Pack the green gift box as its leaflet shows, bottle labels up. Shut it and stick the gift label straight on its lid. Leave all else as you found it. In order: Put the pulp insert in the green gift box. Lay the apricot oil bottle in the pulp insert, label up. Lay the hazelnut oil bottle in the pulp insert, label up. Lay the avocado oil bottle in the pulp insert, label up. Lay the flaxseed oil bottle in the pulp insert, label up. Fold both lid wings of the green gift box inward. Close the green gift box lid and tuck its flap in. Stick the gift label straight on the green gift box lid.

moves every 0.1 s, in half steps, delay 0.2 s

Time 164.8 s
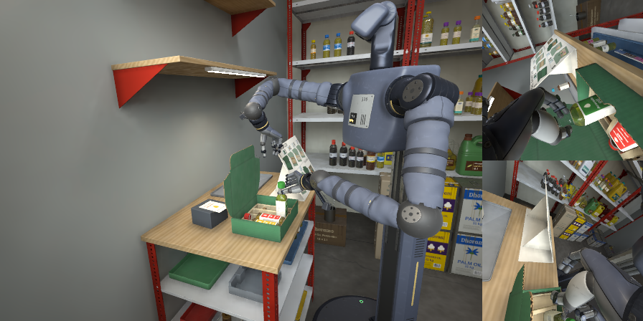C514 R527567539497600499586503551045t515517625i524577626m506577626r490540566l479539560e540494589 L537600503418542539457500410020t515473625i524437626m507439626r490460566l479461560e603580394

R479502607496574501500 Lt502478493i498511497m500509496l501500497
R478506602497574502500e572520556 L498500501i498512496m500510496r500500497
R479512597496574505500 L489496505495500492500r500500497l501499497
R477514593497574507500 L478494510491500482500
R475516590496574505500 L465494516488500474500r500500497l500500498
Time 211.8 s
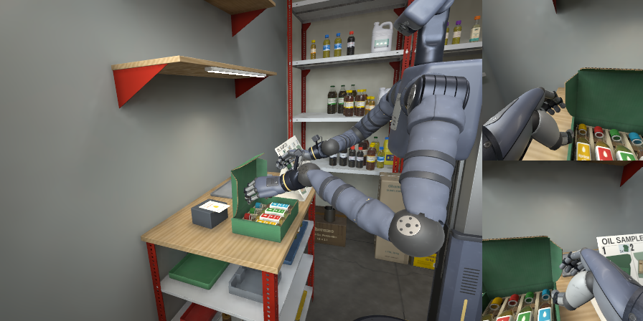C514 R542582531434573484444467576043t515520624i521578625m504579624r487578622l473580609e643559580 L510588467474578557596528506044t515481624i521421625m504422625r488421622l472420609e584574369

R454416521536466448500t500496500i500499500m500499500 L449426495441540490500t500504501i500501501m500501501
R449436523527454452500t500497500i500501500 L450428508452556490500
R445458524522444460500i500502500 L451434524464564496500
R442478523519436472500 L454444538478570504500
R442498523522434485500 L460462553487572516500
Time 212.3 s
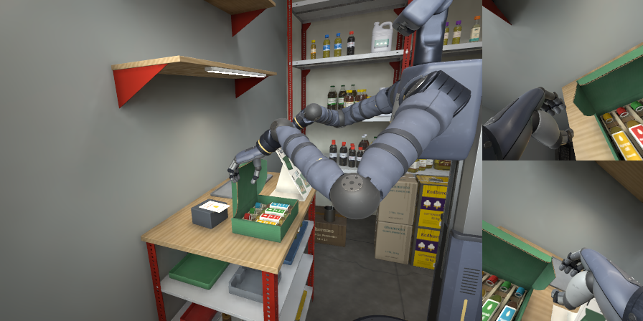C514 R533561536473596503413474543042t515519624i521576625m504577625r487577622l472579609e622538583 L498570463489599513591515462043t515481624i521424626m504424626r488423622l473421609e556555376

R444512521522434496500 L463476562492570524500
R453526517520442503500 L476496562495560527500
R465534515516456509500e505500502 L487512552498546524500
R482540509509476507500e504506501 L495530532501528515500
R492540503503492503500 L498538511
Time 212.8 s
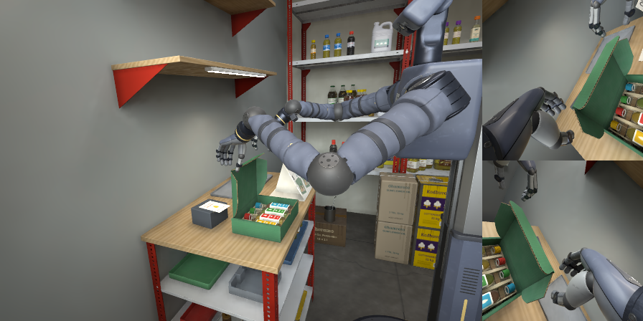C514 R519563541478597511403480484044t515518624i521577625m504577625r487577622l472579609e620530585 L488563478479597510549519415044t515483625i521423626m504424626r488423622l473421609e546546385

R497528499 L501528502
hold
L500500500
R503500501
hold
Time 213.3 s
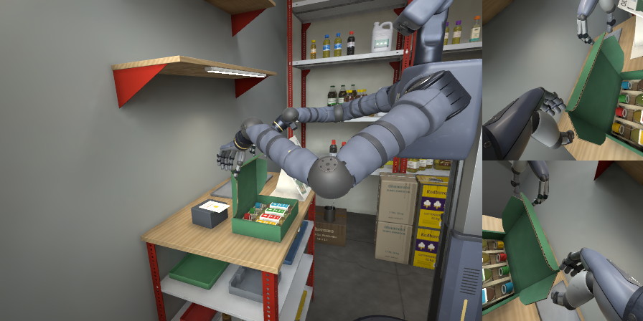C514 R517569542475596512405478476044t515518624i521577625m504577625r487577622l472579609e620532585 L488569481476596512542522412044t515483625i521423626m504424626r488423622l473421609e547548387

hold
L499500498
hold
hold
L500498500
hold
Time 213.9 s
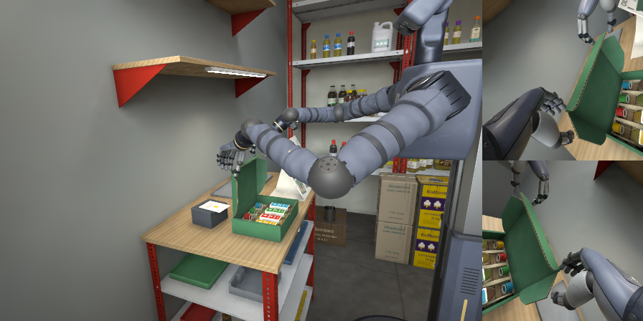C514 R517569542475596512405478477044t515518624i521577625m504577625r487577622l472579609e621532585 L487569481476596512542522412044t515483625i521423626m504424626r488423622l473421609e547548387

hold
R492514503499500498500 L493516505498500501500
R484530504 L488530509497500499500
R480536499499500498500 L490534514497500497500
R481528490499500498500 L499530520
R488516479 L510518522
R495506470 L518506521
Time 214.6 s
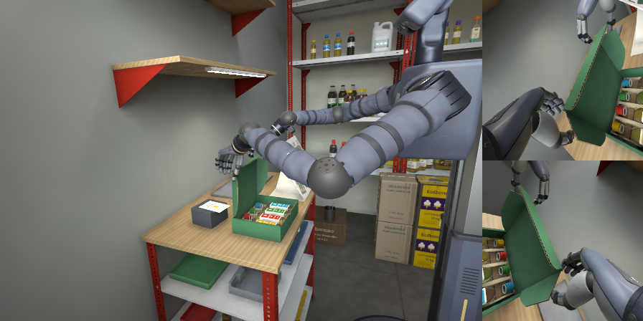C514 R514574542476597511405479477044t515517624i521577625m504577625r487577622l472579609e619534583 L486574482477597511542520411044t515483625i521423626m504424626r488423622l473421609e547550389

R498500471501502502500 L522498520t501499500
R499498473 L521498516503500501500
Rt503502500 L512500510t503497500
R499498492t504503500
Rt505504500 Lt505495500
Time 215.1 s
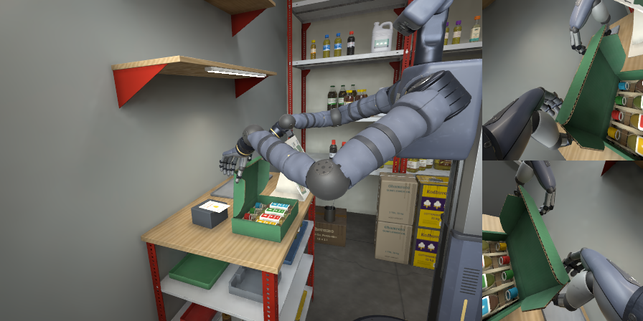C514 R513576536477597512405480477047t512515624i521577625m504577625r487577622l472579609e615536580 L489576487476597511542520411047t512485625i521423626m504424626r488423622l473421609e547552392

Rt506505500 L503498503
Lt506494500
Rt507506500
Lt507493499
Lt506493499
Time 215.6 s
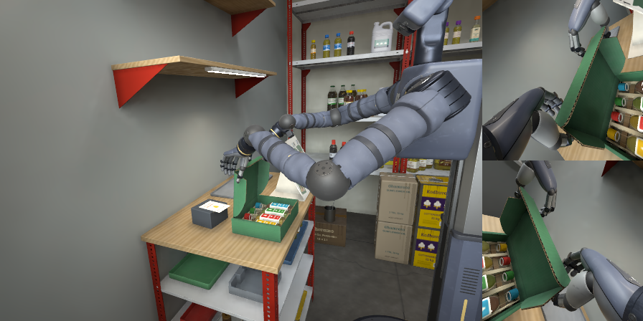C514 R512576536477597512405480477047t513515624i521577625m504577625r487577622l472579609e615536580 L490576488476596511542520411047t512486625i521423626m504424626r488423622l473421609e547552392

Rt506506499 Lt506492499
Rt507507499 Lt506493499
Lt506493499
hold
R501498496t506506500
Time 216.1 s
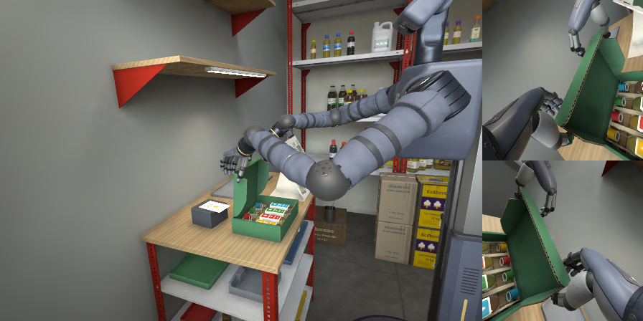C514 R512576536477597512405480477045t514516624i521577625m504577625r487577622l472579609e615536580 L490576488476596511542520411045t514484624i521423626m504424626r488423622l473421609e547552392

hold
hold
hold
R502498495 L505498502t505494500
R513502489501500504500 L516502496501498504500
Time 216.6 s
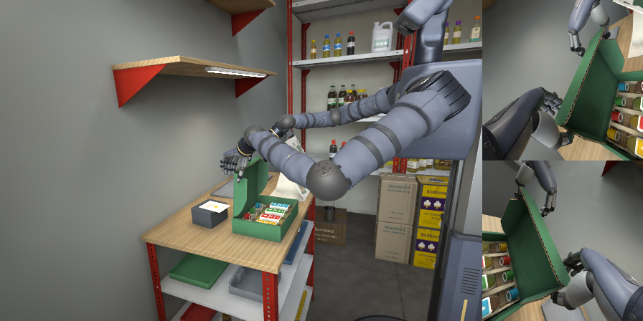C514 R513576536477597512405480477044t515518624i521577625m504577625r487577622l472579609e615536580 L490577487476596511542520411044t515483624i521423626m504424626r488423622l473421609e547552392

R527506482503500508500 L530506489503498508500
R542512476504500511500 L543510482505500509500t505494500
R549518471505500513500 L548516480508500510500
R555526469505500515500 L556524478507500514500
R558536466509500518500t505503499e544540503 L559534474508500516500
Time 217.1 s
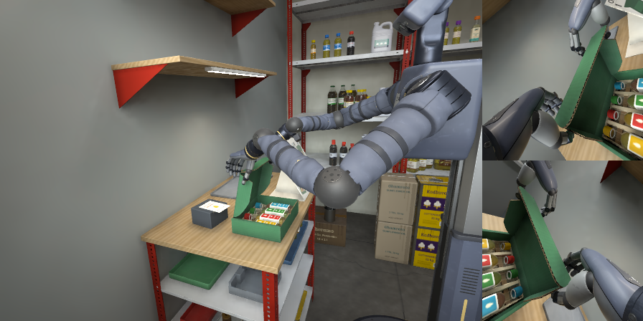C514 R519578533471595515406475477043t515519624i521577625m504577625r487577622l472579609e619539581 L496578484470595513541525412043t515482624i521423626m504424626r488423622l473421609e550554387

R560546465509500520500 L563544473511500517500
R558554466509500520500t505502500 L561552474511500519500
R553558470508500521500t505501500 L554556478511500519500t505496500
R544558475508500521500 L546558481511500519500
R535556479508500516500t505501500 L538556486509500518500
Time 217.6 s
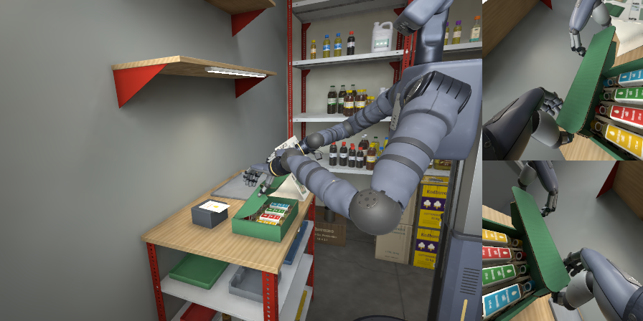C514 R534589526455586522412461474043t515519624i521577625m504577625r487577622l472579609e631551581 L510589477455587520535538415043t515482625i521423626m504424626r488423622l473421609e565563373

R528552483507500514500 L530554489507500514500t504496499
R522546490505500513500 L522548490507500512500
R520538497504500511500 L515542488507500512500
R517520511503500508500e524504502 L505528485
R515502524t503501500e521486516 L498514482
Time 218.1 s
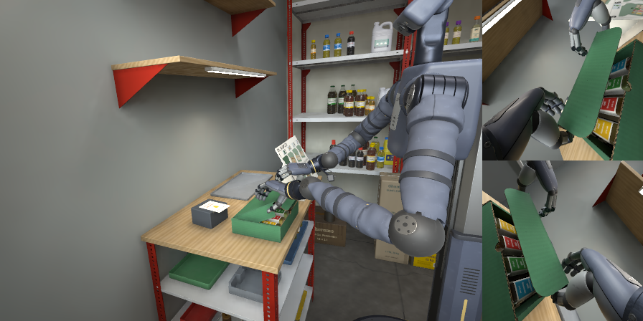C514 R541603522443578527418450471044t516518624i521577625m504577625r487577622l472579609e642564576 L518602474443578526529549418043t516481624i521423626m504424626r488423622l473421609e584573368

R514484531498500501500e520476525 L495504487t503499500
R510470533494500496500t497499500 L498502494501500502500t500501501
R499448522477502483500t496498500 Lt497503501
R489430506462508471500 Lt496503501i500502500
R482428479458522462500 Lt497503500
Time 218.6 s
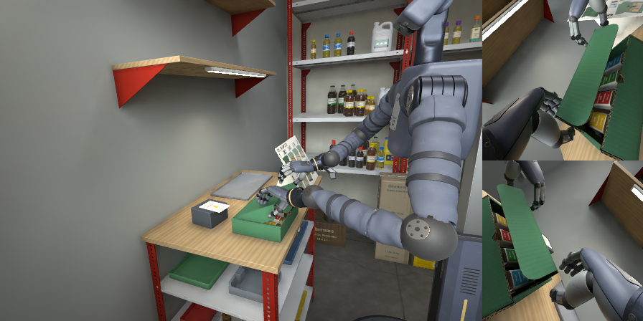C514 R545600529444579525418450473043t518519624i521577625m504577625r487577622l472579609e648560580 L518605471441576528527551418041t519480624i521422626m504424626r488423622l473421609e589575367

R481442449463534458500e400484481
R486470414476546464500e372522434
R491496388490556478500e367556387 L499500496i500502499
R501520374501554508500e399576362 L491490493499500498500i500503499
R509534378508546533500e441576362 L483480487499498498500
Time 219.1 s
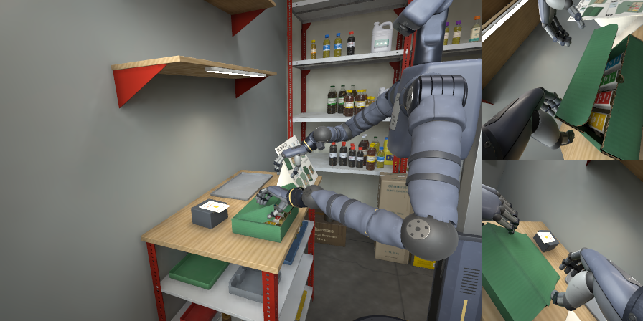C514 R542586515476597509404475513044t515517624i521577625m504577625r487577622l472579609e628555577 L518605471441576528527551418045t515483625i521423626m504424626r488423622l473421609e589575367

R507538408503530526500e473556397 L476474485496494499500i500501500
R502538446494514506500 L469478490487488500500i500499501
R493530481488504490500 L456486501471480496500
R490518502487500481500 L443492512458474490500i500499500
R491508505493500486500 L437496525451484475500
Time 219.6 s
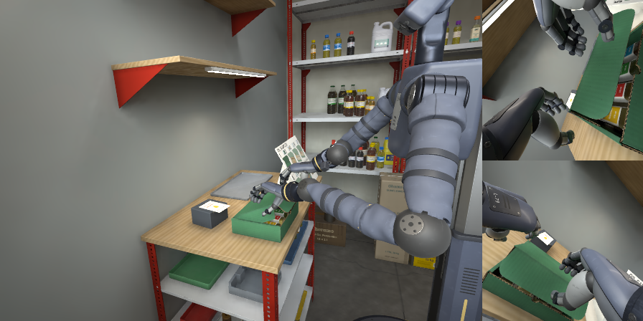C514 R543595492469594516415465540044t515517624i521577625m504577625r487577622l472579609e613570548 L511600467440578518533545417044t515483625i521424625m504424626r488423622l473421609e584572366

L440498541450500461500
L449500563459522453500
L459504587477540453500
L470512605501552468500
L477524613522556484500
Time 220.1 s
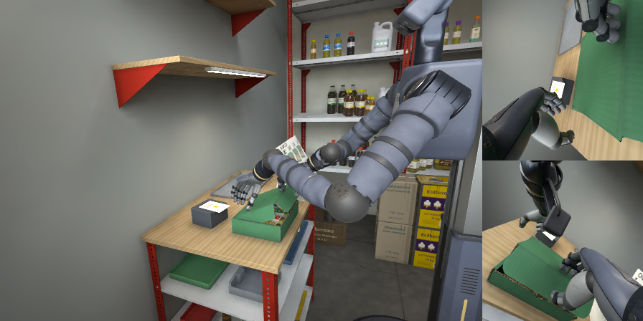C514 R541597492476596512413473542044t515517624i521577625m504577625r487577622l472579609e613571547 L496601477466592483537496407044t515483625i521424625m504424626r488423622l473421609e557564389

L484532597534546505500
L491534576537534519500
L498536541523518515500
L499534515
L499522504
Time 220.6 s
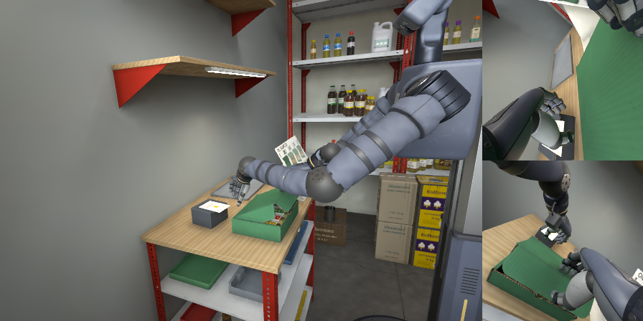C514 R542597492476596512413473542044t515517624i521577625m504577625r487577622l472579609e613571547 L491608503467593514495513401044t515483625i521424625m504424626r488423622l473421609e551561410

L501508502503500501500
hold
hold
R500504500504500511500 L499506498
R498508501509500520500 L500514500
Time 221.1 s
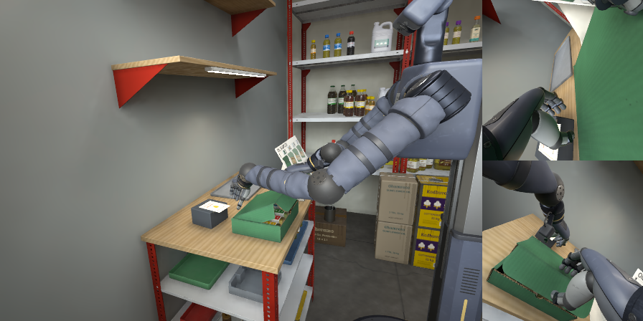C514 R542597492476596512413473542044t515517624i521577625m504577625r487577622l472579609e613571547 L491612505466593516494515401044t515483625i521424625m504424626r488423622l473421609e552563412

R499512503513500525500 L502518499
R499516503515500529500 L502514499
R498520501515500531500e508506499 L500510500
R496522499513500529500e506506498
R491522503509500520500 Lt502500500
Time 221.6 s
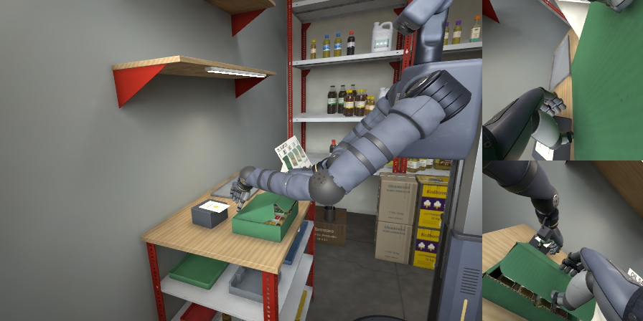C514 R540599493457588521421452538044t515517624i521577625m504577625r487577622l472579609e615572547 L491615505465592516494515401044t513483624i521424625m504424626r488423622l473421609e553564412

R488522507 Lt503500500
R484520508499500496500
R484520508495500491500
R486518507495500491500t500502500r500498500l500497500 Lt504500500
R489520506t501507500i500498500m500499500r500495500l500495500
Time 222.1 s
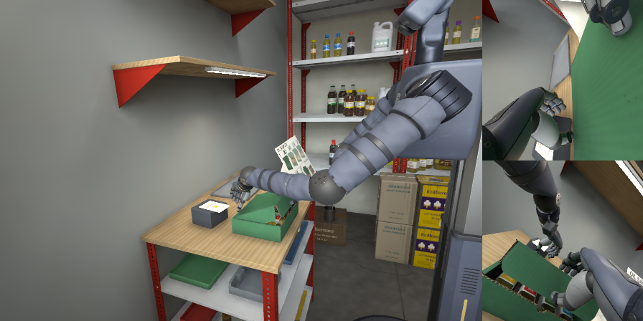C514 R538604494448582525426443535046t515516624i521577625m504577625r487577622l472579609e616573546 L491615504465592516494515401043t513482624i521424625m504424626r488423622l473421609e553564412

R497524503500500500500t501509499i500497500
R502526499504500505500 Lt505501501
R504524499505500509500t501509499m500498500r500499500l500499500
R504520499503500509500i500497500l500499500
R502512499502500506500m500497500
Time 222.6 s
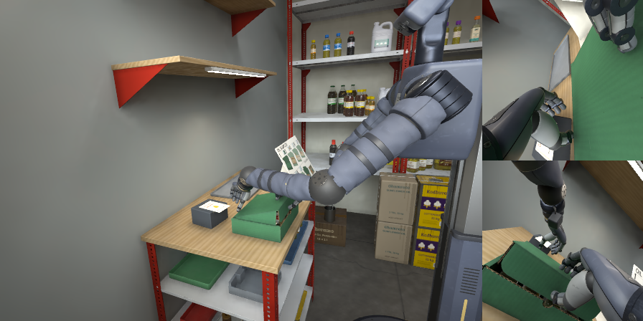C514 R537609494448582525426443535044t515517624i521576625m504577625r487573622l472574609e617574546 L491615504465592516494515401043t514482624i521424625m504424626r488423622l473421609e553564412

Rm500498500 Lt505501500
Rt500506500l500499500
Rt500504500i500498500
Rt500502500i500499500m500499500 L502506499t503496500i500504500m500505500r500504500l500504500
R506504498501500502500 Lt501488500i500512500m500513500r500512500l500511500
R513504495502500506500t500502500e501502497 L502504499r500512500l500511500
R516504492502500506500i500499500 L502496499t501489500i500505500m500506499r500505500l500504500
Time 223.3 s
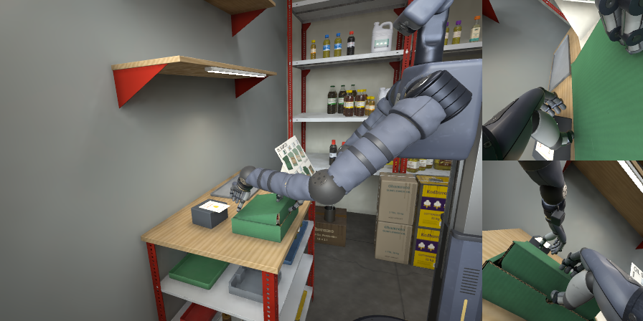C514 R538611494445580526428439534044t515518625i521576625m504577625r487574622l472573609e618575545 L491615504465592516494515401043t514483624i521425625m504425626r488424622l473422609e553564412

R518506491502500506500t500501500r500499500 L500482500t500496500i500503500m500502499r500504500l500504500
R516516492501500504500 L498470501m500501500r500502500
R511526494t500498500i500499500m500499500r500503500l500506500 L497466499501498497500t501492498i500506499m500504500
R505532496r500504499 L489472498498490488500t500496499i500502500m500501500
R501532497500500500500 L478480497494480477500t500501500
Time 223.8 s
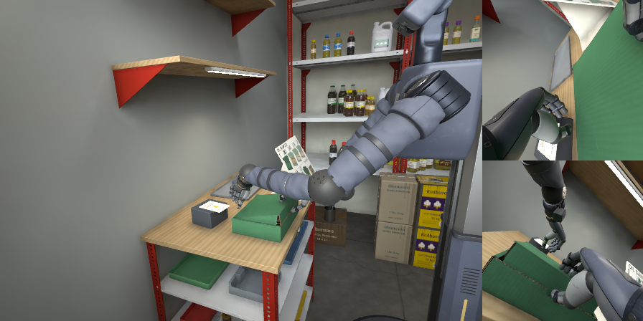C514 R541612493442576528431435533043t515519625i521577626m504577626r487574622l472573609e619577544 L491612504465593516494515401020t515471624i521435625m504436625r488435622l472433609e552563411

R500528500r500501500 L469480496491470469500t499504501i500498501m500498500
R500526500i500498499m500498499 L466478493490462465500i500499500
R500520500m500497499 L466476493487456471500
R500514500r500499500e495498498 L467476491487454475500
R500508500i500499500 L469476492486450480500
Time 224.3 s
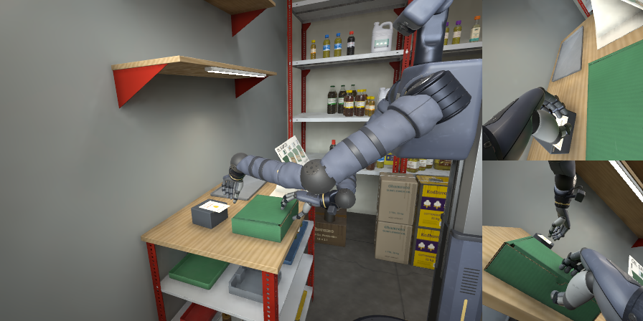C514 R542620492441576528432435533045t515517625i521577625m504578626r487578622l472579609e621579541 L486606503485599505519508402018t515470624i521437626m504437625r488436622l472434609e548557418

R500502500 L469478490488448485500
R500488500m500496500 L469480490491446493500
R498468501 L470480488493444498500
R496450501501500496500m500499500 L474476486498444505500
R496444506503500486500i500501500m500501500 L476476481502446510500
